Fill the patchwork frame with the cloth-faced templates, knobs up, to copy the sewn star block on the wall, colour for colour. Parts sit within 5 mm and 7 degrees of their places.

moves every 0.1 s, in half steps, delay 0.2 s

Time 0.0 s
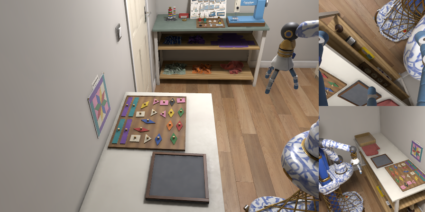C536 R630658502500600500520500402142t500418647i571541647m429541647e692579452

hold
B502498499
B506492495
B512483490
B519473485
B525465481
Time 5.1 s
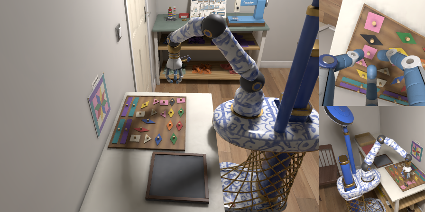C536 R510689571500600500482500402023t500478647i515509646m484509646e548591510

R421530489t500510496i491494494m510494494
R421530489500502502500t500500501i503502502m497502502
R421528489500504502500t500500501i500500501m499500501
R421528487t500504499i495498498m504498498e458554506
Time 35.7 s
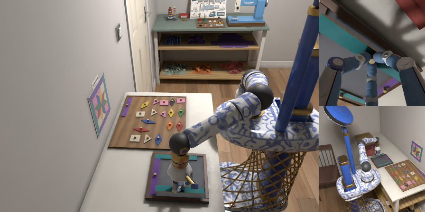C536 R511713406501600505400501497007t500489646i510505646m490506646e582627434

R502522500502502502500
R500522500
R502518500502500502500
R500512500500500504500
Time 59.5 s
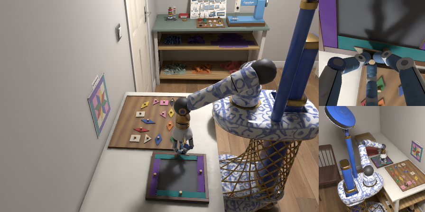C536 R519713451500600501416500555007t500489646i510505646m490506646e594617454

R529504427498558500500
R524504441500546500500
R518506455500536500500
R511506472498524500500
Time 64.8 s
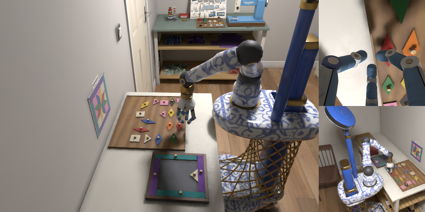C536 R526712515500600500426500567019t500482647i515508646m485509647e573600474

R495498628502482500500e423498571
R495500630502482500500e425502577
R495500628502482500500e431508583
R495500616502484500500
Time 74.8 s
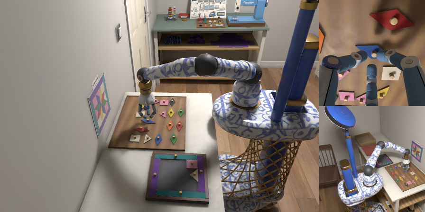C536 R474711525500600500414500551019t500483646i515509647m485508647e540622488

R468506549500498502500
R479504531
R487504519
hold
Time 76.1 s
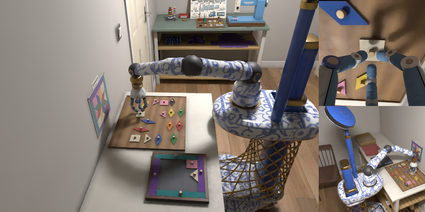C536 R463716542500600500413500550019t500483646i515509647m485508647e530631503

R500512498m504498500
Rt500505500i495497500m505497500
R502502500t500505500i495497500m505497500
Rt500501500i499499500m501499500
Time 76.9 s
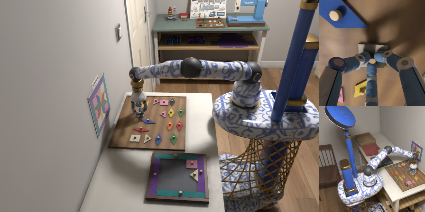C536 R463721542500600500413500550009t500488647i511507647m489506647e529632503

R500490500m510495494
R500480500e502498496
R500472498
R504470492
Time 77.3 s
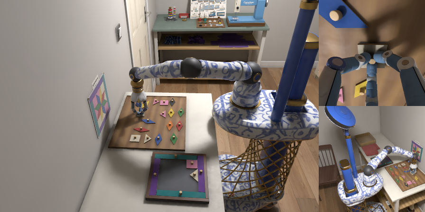C536 R463720542500600500413500550007t500489646i511506646m490505646e529632503

R513472477
R522480455
R533486429
R544490410500502498500
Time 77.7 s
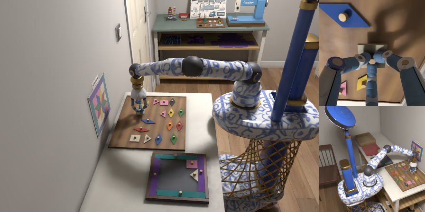C536 R464714539499600500413499550007t500489646i511506646m490505646e533627498

R550494398e555476424
R554498390e561482421
R555500388500502500500e565482427
R555500388e567482435
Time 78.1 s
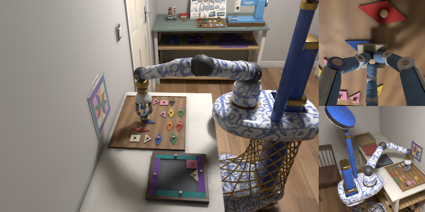C536 R474712520500600500414500550007t500489646i511506646m490505646e544622483

R554500388500502498500e566486441
R554500388500502498500e566492445
R555500388e568492451
R555500388e568496455
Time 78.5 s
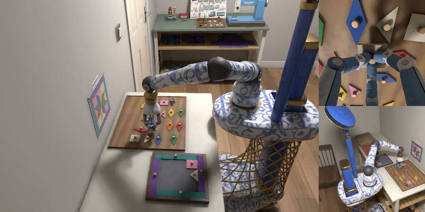C536 R485712495500600500414499552007t500489646i511506646m490505646e558618469

R555498388500502498500e566500459
R555500388e565502463
R554500388498502500500e563504467
R554500388498502500500e559508472
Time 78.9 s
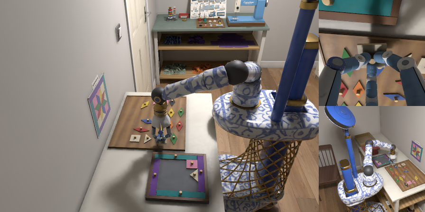C536 R497712471500600501415500553007t500489646i511506646m490505646e573618460

R555500388e555510476
R555500388e551514478
R555500388500502500500e547518478
R554500390e541520480
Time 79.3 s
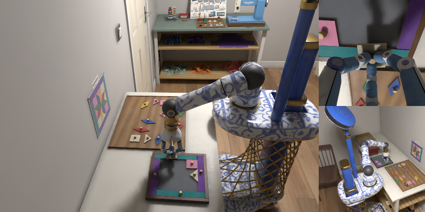C536 R507712451500600501416500554007t500489646i511506646m490505646e582620456

R550502398498502500500e535520485
R544504410e523522487
R537506428e516520489
R526508449e510518492
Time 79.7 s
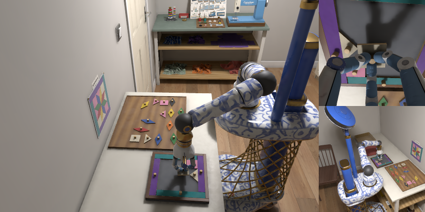C536 R519713425499600501416499555007t500489646i511506646m490505646e592625451

R517506467
R509504482
R504500492t500507497i489494494m510496495
hold
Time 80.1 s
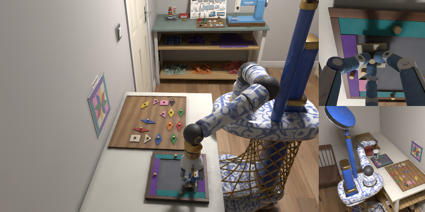C536 R524714415500600501416499555007t500489646i511506646m490505646e594628449

hold
hold
hold
R500508500500508500500
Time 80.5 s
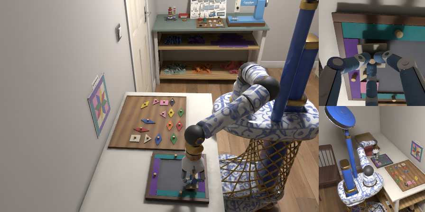C536 R524714414500600500416500555007t500489646i511506646m490505646e594628449

R500514500500514500500
R500518500500510500500
R500518502
R500516502
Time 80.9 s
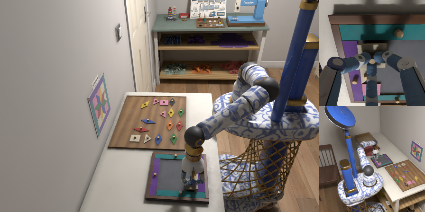C536 R524716414500600500420500560007t500489646i511506646m490505646e594629449

R500512500
R502508498
R504504496
R504502496
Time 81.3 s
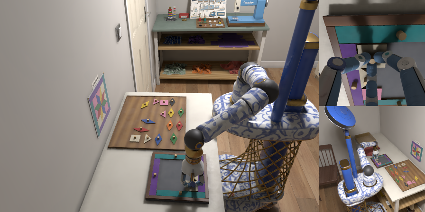C536 R524719414500600500420500560007t500489646i511506646m490505646e593631449

hold
hold
R500500500
Ri489493493m511497495
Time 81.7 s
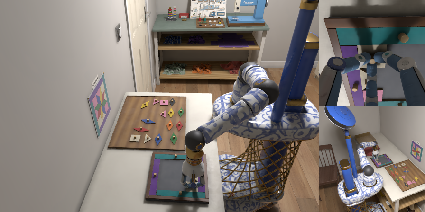C536 R525720414500600500420500560007t500489646i511506646m490506646e593631448

hold
Rt500505497i492495495m508498496
Rt500502499i497498499m503499499
R500502500t500499500i501500500m499500500
Rt500499500i501501500
Rt500498500i502501500m498501500
R500500500t500497500i502501500m498501500
R500496500t500497500i503502500m497502500
R500490500
R500482500t500498500i501501500
R500474502
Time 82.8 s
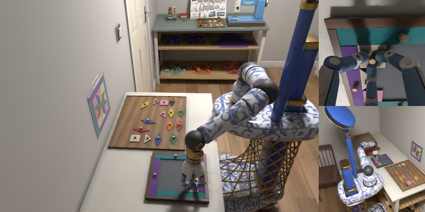C536 R525720414500600500420500560015t500485646i514508646m487507646e593631448

R496470508m499501500
R487474529500498500500t500499500e498482506
R476478549500494500500i501500500e494478508
R461486578500492500500e484476511
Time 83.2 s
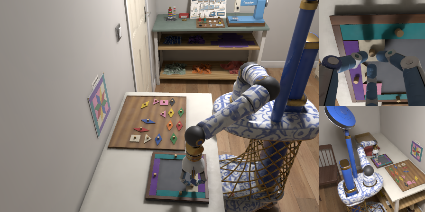C536 R524714415500600500420500560018t500484646i514509646m485508646e594628449

R450490598500490500500e473472515
R445496614502488500500e463472520
R443498620502488500500e453474522
R441498624502488500500e447478524
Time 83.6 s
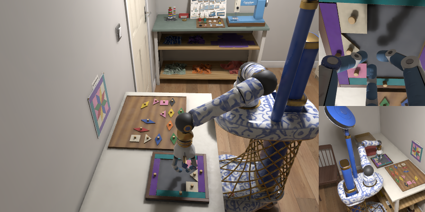C536 R516712432500600500416500555019t500483646i515509646m485509646e591623452

R439498625500488500500e441482528
R439500623500488500500e437488531
R441500620502488500500e433492535
R446502612502488500500e437494535
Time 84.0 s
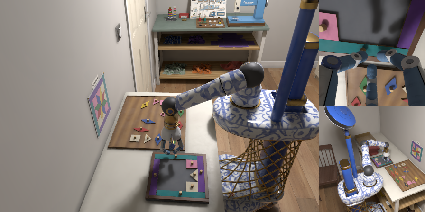C536 R503712458500600499412500547019t500483646i515509646m485509646e580618457

R452504600502488500500e441500532
R463506578502492500500e453502526
R472506557500494500500e465504521
R481504537
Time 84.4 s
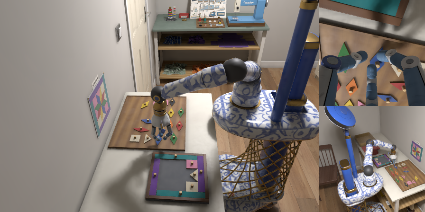C536 R493712481500600500408500539019t500483646i515509646m485509646e566616465

R489502522
R496502510
hold
hold
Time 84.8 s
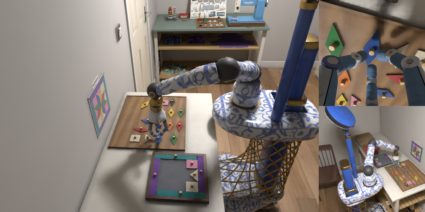C536 R489713488500600500407501537019t500483646i515509646m485509646e560617469

hold
R500512500
R500524502
R500530502
R502528500t500501500i498499500m502499500
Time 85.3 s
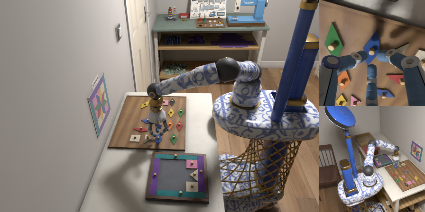C536 R489714488500600500407500537019t500483646i515509646m485509646e560618469

R502520500t500504500i496498500m504498500
R500514500
Rt500504500i496498500m504498500
Rt500504500i496498500m504498500
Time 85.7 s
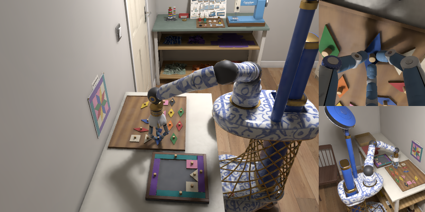C536 R489720488500600500407501537016t500484646i514508646m486508646e558620468

Ri496497500m504498500
Rt500501500i498498499m502499499
Rt500504498i494496496m506496496
Rt500507496i490494493m510494493
hold
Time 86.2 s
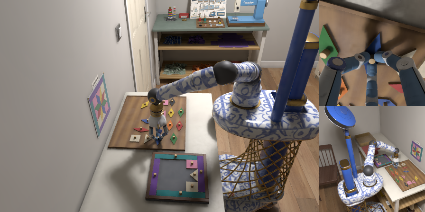C536 R489721488500600500407500537009t500488647i511506647m489506647e558621468

R500490500t500507496
R500480500
R502472498
R506470494500504500500
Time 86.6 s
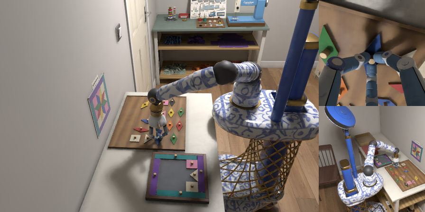C536 R489720488500600500407500537007t500488646i510506646m490505646e558620468

R513472477500514500500e527492485
R526478457500526500500
R541484430502540500500
R552490412500554500500
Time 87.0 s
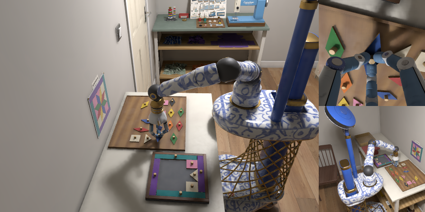C536 R491714485500600500410500544007t500488646i510506646m490505646e564617466

R562496399500562500500e576512455
R566500393500566500500e580520455
R566500391500568500500e578522461
R566500393498568500500e575524467
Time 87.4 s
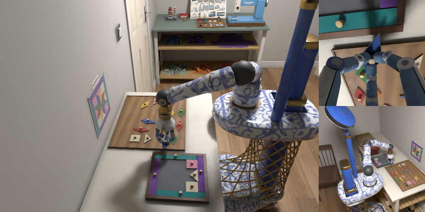C536 R501712469500600500430500571007t500488646i510506646m490505646e575618459

R560502401498562500500
R553506414500554500500
R541506430500544500500
R532508449498534500500
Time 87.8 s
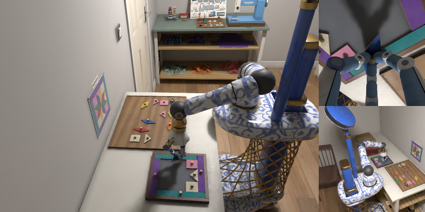C536 R516712444500600500475500597007t500488646i510506646m490505646e593624451

R521506467498522500500
R511504482498512498500
hold
hold
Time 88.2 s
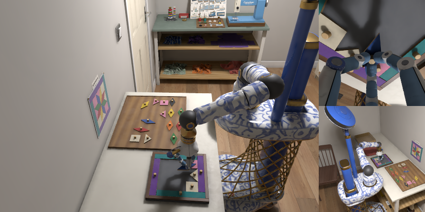C536 R522714434500600500496499600007t500488646i510506646m490505646e597626449

R500498500500500500500
hold
hold
R500510502
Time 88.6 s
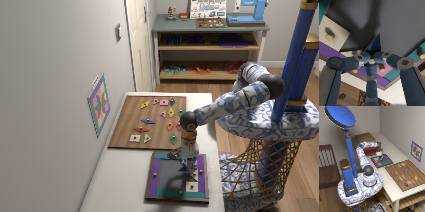C536 R522714434500600500498500600007t500488646i510506646m490505646e597626449

R500518502
R500520502
R500516500e502518494
R500514500e502514496
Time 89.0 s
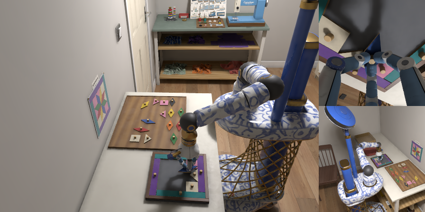C536 R522716434500600500498500600007t500488646i510506646m490505646e597627449

R500514500
R500508502
R502504502
R502502502
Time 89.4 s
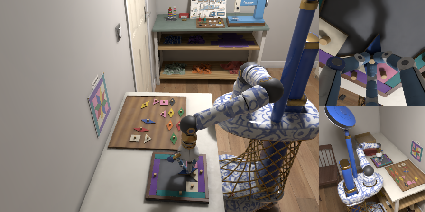C536 R522719434500600500498500600007t500488646i510506646m490505646e597630448

R502502502
hold
hold
hold
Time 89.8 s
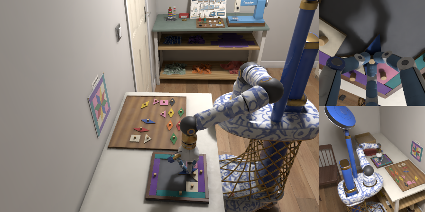C536 R522720434500600500498500600007t500488646i510506646m490505646e597630448

Rt500504498i495497498m504498498
R502502502t500501500i499500500m501500500
Rt500499500i501500500m499500500
Rt500498500i502501500m499501500
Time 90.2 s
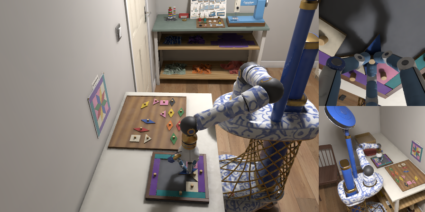C536 R522720434500600500498500600008t500488646i510506646m490506646e597630448

R500500500t500498500m498501500
R500498500t500497500i502502500m498501500
R500490500m498501500
R500480500i502501500m498501500
R500474504t500499500i502501500m498501500
